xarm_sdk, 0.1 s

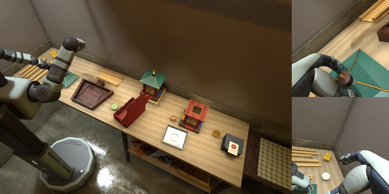R 587 -73 315, -10 49 -86, 85 49 18, 81, tips 12 -10 103, 20 87 105, 5 90 105, -8 34 56. L 566 27 61, -10 -24 -97, -91 40 0, 48, tips 12 -9 104, 20 -70 105, 5 -70 105, -8 -34 56. Base. Camera -472 -792 1204, 61 4 -79, 11 -99 3
right.set_servo_cartesian([587.0, -73.2, 315.4, 168.5, -28.2, 125.3])
right.set_gripper_position(850)
right.move_thumb(12.2, -10.2, 103.3)
right.move_index(20.0, 87.5, 104.9)
right.move_middle(5.3, 89.9, 105.5)
right.move_ring(-8.4, 33.9, 55.8)
left.set_servo_cartesian([565.7, 27.1, 61.4, -179.7, -15.0, -113.9])
left.set_gripper_position(508)
left.move_thumb(12.4, -9.1, 104.4)
left.move_index(19.9, -69.8, 105.1)
left.move_middle(5.1, -70.0, 105.2)
left.move_ring(-8.3, -33.7, 55.9)
base.move(0.0, 0.0, 0.0)

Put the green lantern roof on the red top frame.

right.set_servo_cartesian([587.2, -73.4, 315.2, 168.5, -28.2, 125.3])
right.move_thumb(12.3, -9.5, 103.9)
right.move_index(20.2, 88.8, 104.8)
right.move_middle(5.5, 89.2, 105.2)
right.move_ring(-8.2, 33.5, 56.2)
left.set_servo_cartesian([565.5, 26.9, 61.6, -179.8, -15.0, -113.9])
left.set_gripper_position(410)
left.move_thumb(12.4, -14.1, 104.4)
left.move_index(19.9, -64.7, 105.1)
left.move_middle(5.2, -65.0, 105.2)
left.move_ring(-8.0, -33.7, 55.8)
